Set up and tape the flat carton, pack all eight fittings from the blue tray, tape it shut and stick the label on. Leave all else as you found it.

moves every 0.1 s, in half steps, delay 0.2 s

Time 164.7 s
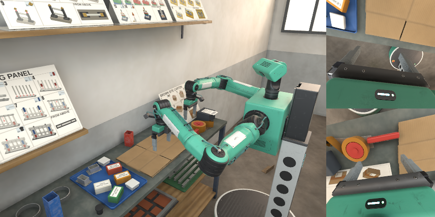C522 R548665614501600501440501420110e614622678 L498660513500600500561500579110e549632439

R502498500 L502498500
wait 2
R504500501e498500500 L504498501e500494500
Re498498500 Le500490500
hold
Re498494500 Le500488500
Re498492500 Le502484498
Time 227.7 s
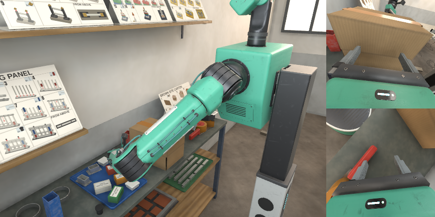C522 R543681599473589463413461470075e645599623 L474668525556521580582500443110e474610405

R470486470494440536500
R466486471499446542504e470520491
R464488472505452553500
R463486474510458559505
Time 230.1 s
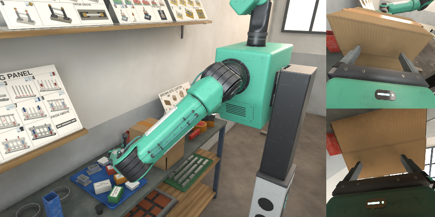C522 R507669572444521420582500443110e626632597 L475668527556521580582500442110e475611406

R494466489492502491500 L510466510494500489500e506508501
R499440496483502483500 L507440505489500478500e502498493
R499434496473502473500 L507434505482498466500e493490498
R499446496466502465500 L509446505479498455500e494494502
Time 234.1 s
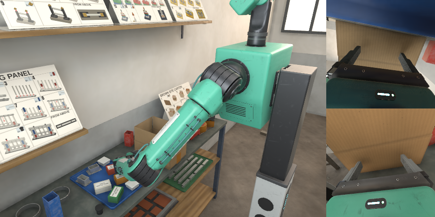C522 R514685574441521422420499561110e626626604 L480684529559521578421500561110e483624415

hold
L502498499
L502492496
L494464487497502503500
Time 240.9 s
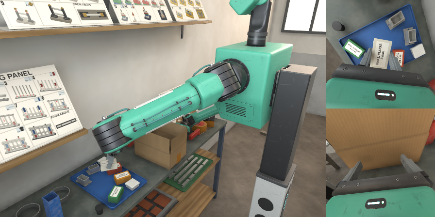C522 R515685576440521422421499561110e627626604 L433670489470595492475500597046e460584405

L554450585500532500500e484502557
L557450585500532500500e485502561
L557450585500532500500e485500564
L557450585500532500500e486498568
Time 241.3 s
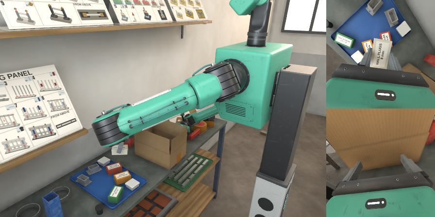C522 R515685576440521422421499561110e627626605 L445660507468595500498500600046e457584415

L557452585500532500500e489498571
L558456587502532499500e491498577
L558466587499532498500e494500580
L560476588500532500500e500506585
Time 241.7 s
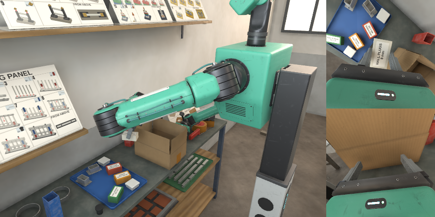C522 R515685576440521422421499561110e627626604 L457650525469595507521500598046e454584429

L562488591500532500500e506508589
L562500591502532499500e510510588
L558512587502530499500e515512584
L553522578500528500500
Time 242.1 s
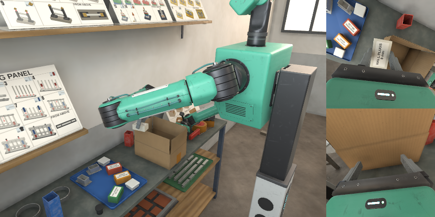C522 R515685576440521422421499561110e627626605 L469646544472595513544500590046e454585446

L541542557501522502500
L529564538503514500500
L514586517
L504600502500502500500e523544512
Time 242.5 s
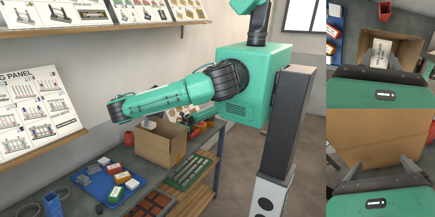C522 R515685576440521422421499561110e627626604 L479653559475595518559500581046e458588462

L502608496e524544507
L499608496e526544507
L497596500e526542510
L493582504e526536512
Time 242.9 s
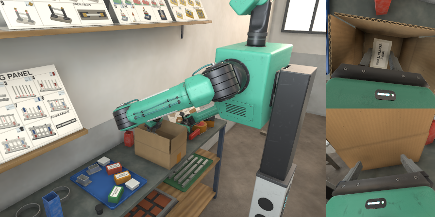C522 R515685576440521422421499561110e627626605 L480675561475595519560500580046e462597465

L489568506e523530512
L489554506501502502510e520522515
L491530502
L499508498500500500500
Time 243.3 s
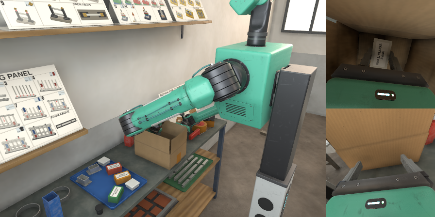C522 R515685576440521422421499561110e627626605 L479692562475595519560500580046e468605467

hold
L502490499
L500454500
L500412500
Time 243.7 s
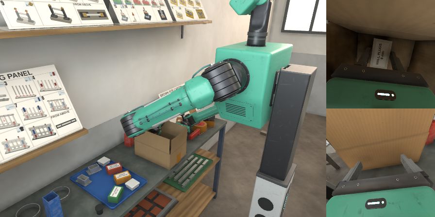C522 R515685576440521422421499561110e627626604 L478694562475595519561500579056e469607468

L502390499e467452491
L502388496500500500506e468450493
L506390495e472450494
L506392492500500500506e476452493
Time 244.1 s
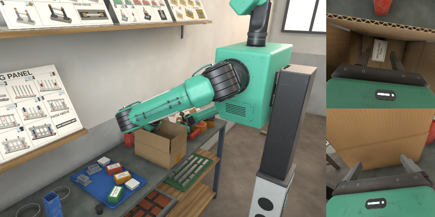C522 R515685576440521422421499561110e627626605 L478677562475595519561500579058e465601466

L508396488e477454491
L505404478499504498500e476454483
L495424460497510497500
L485444440496516495500
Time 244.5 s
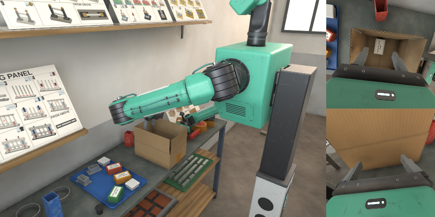C522 R515685576440521422421499561110e627626604 L479655560475595519561500579068e459590464

L475468419495522494500
L469482406493528495503
L466494399493530495500
L465500397492532494500e492470393
